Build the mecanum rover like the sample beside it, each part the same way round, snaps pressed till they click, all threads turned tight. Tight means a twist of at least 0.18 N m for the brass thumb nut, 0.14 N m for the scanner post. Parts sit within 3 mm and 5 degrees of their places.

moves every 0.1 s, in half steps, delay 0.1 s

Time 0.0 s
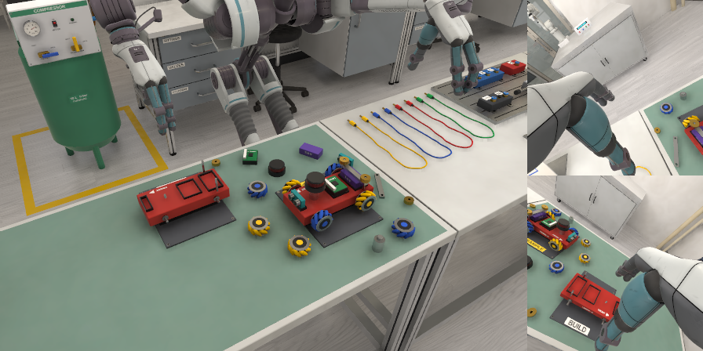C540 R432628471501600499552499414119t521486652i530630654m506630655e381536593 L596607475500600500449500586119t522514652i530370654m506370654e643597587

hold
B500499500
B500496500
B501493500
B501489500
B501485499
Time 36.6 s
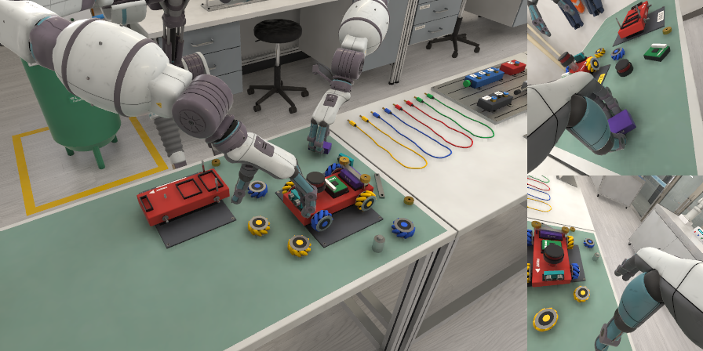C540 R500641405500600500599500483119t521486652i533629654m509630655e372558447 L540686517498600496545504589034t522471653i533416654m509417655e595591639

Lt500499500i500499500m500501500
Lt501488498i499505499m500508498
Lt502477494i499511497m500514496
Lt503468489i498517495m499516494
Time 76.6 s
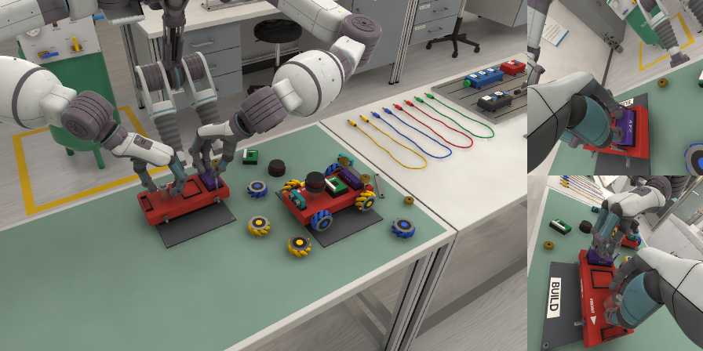C540 R433668448505600500600495504035t521530654i534585654m509586654e302591480 L460667462474595483582512444013t520459653i534425654m509425655e563614540

R502502494502428500500e547512457
R502504494502420502500
R502502494502408502500
R504504496502392502500
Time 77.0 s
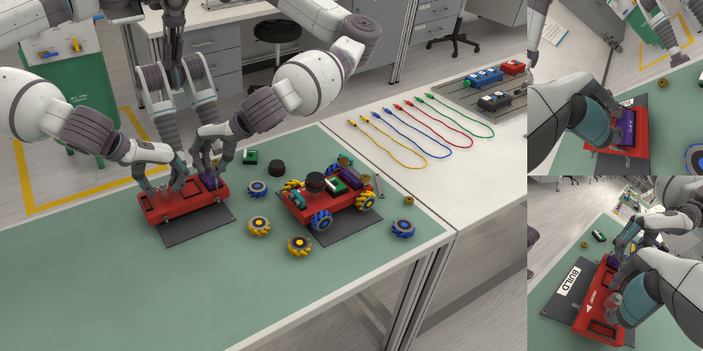C540 R433668447504600502583495556035t521530654i534585654m509586654e313595471 L460667462474595483582512444014t520459653i534425654m509425655e563614540

R504502496502384502500e612526430
R504502496502382504500
R504502496500380504500e616512442
R504504496500380504500
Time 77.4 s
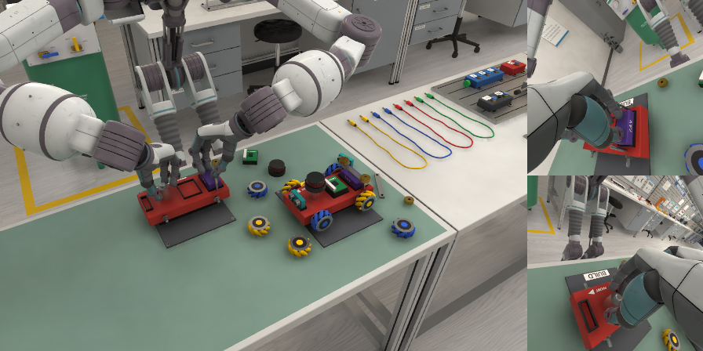C540 R433668447503600504513495599035t522530654i534585654m509586654e335599458 L460667462474595483582512444013t520459653i534425654m509425655e563614540

R504502496500382506500e599500459 Lt506511502
R502502498498384506500
R502500496498420504500
R502500498500466504500
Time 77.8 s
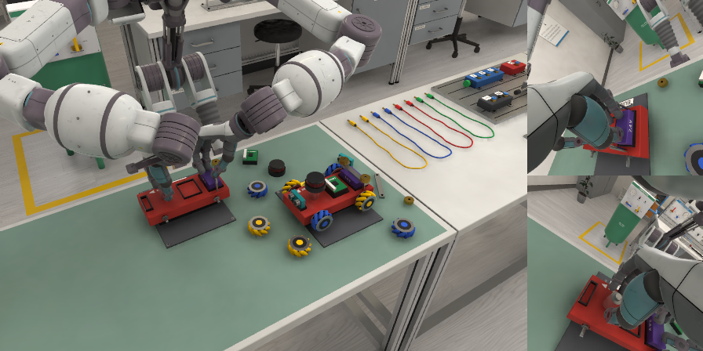C540 R434668447499600503435497576035t521530654i534585654m509586654e351600452 L461667462474595483582513444013t521459652i534425654m509425655e563614540

Lt506511503
hold
Rt500502499m500499500
Rt500506499i500497500m500496500e502490498 Lt506510503
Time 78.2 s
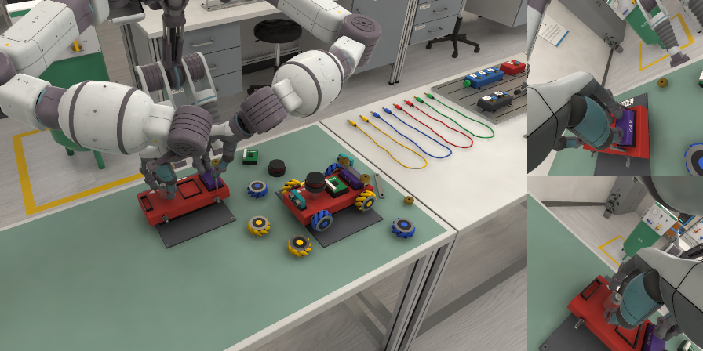C540 R433668447497600503430496571035t522530654i534585654m509586654e352600451 L460667462474595483582512444014t521459652i534425654m509425655e563614540

Rt500509500i500494500m500492500e502482496
R500502496500502500500t500510500i500491500m500490500
Rt500499500i500501500m500499500e502482496 Lt506510503
Rt500503499i499500500m500500499
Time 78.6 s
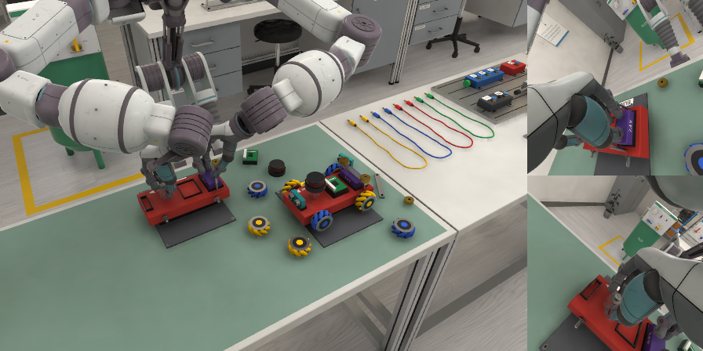C540 R433668447497600503431496572020t521538653i534578654m509577654e352596451 L460667462474595483582512444013t520459653i534425654m509425655e563614540

R500502496500504500500t501509497i499499499m499498498e502478496
R500502498500536500500t501514497i499493499m499494498e486476502
R500502498500576500500t501513497
R496502498500596500500t501512497i500495499m500495499e437498522 Lt506511503
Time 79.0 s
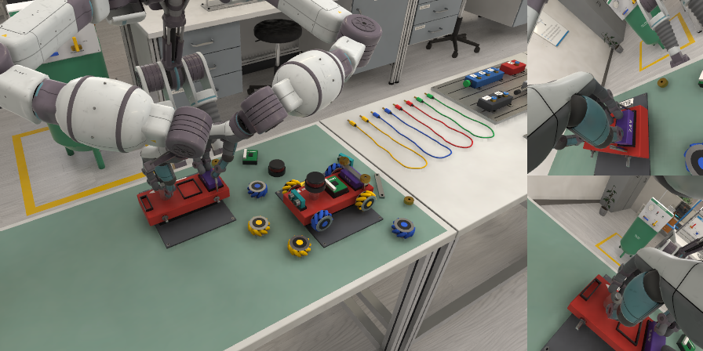C540 R434668447497600503445496583017t521540652i533578654m508577653e349593451 L461667462474595483582513444013t521458653i534425654m509425655e563614540

R496502498502600498500t501513496i499494498m500495498
R498502498502602498500
R498502500502604498500t502514496
R498502500500608498500m500495499
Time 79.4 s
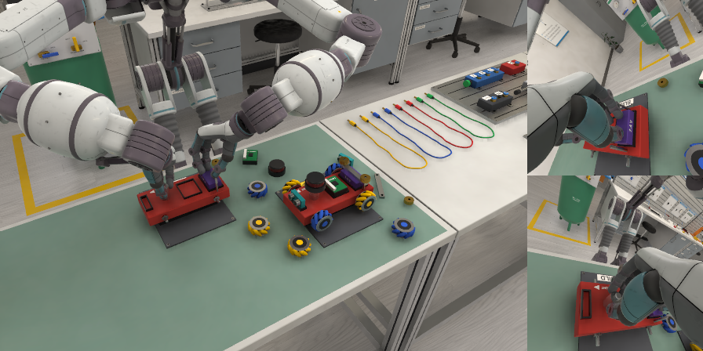C540 R433668447499600504515496599017t521539653i533577654m509576653e332593459 L460667462474595483582512444013t521458653i534425654m509425655e563614540

R498502502500608498500 Lt506512502
R498502502500606496500e400482565 Lt505512502
R500502502500602496500
R502502502500594496500
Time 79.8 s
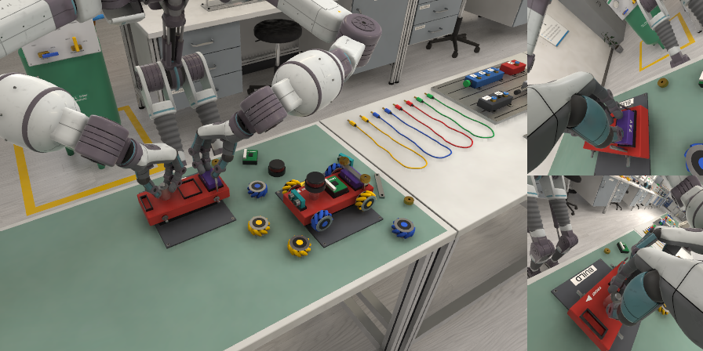C540 R433668447502600503581497559016t521539653i533577654m509575653e312590471 L460667462474595483582512444014t521459653i534425654m509425655e563614540

R502502502500578496500
R502502502500568498500
R502502500500564498500
R504502502500560498500
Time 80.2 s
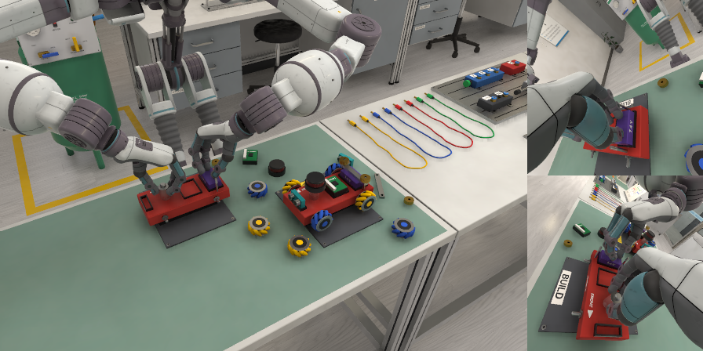C540 R433668447503600501600497506016t521539653i533577654m509575654e302588480 L460667462474595483582512444014t521459653i534425654m509425655e563614540

R504502502500556498500
R504502502500554498500 Lt505510503
R504502502498554500500
R506504500498556500500e498516504
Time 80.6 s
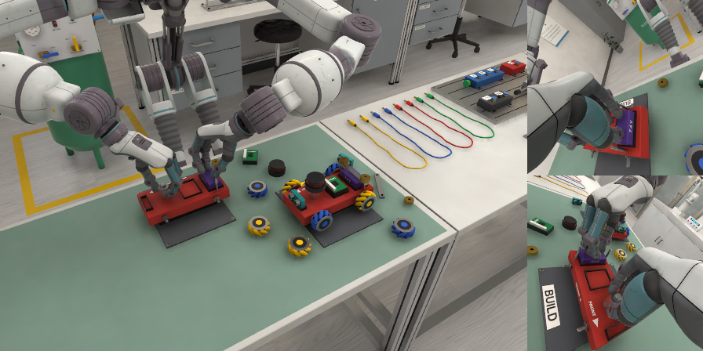C540 R432668448504600500594496465016t521539653i533577654m509576654e298588483 L460667462474595483582512444014t521459653i534425654m509425655e563614540

R506502500500560500500
R506502500500562500500
R506502498498568500500
R506502498498578500500
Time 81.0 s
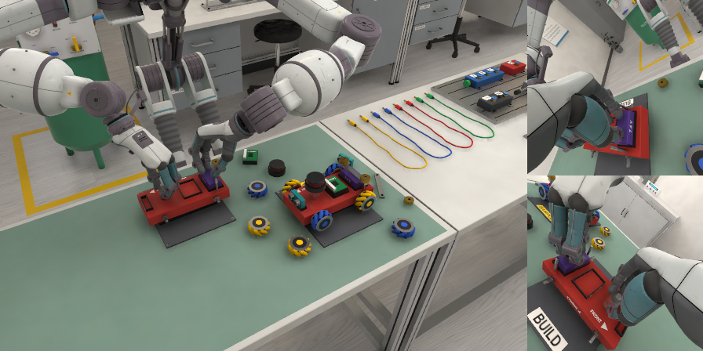C540 R433669448503600498570496428016t520539653i533577654m509576654e301592481 L460666462474595483582512444014t521459653i534425654m509425655e563614540

R508502498498588500500
R508502496498596500500 Lt505510502
R508502496498594502500
R506502496498560502500
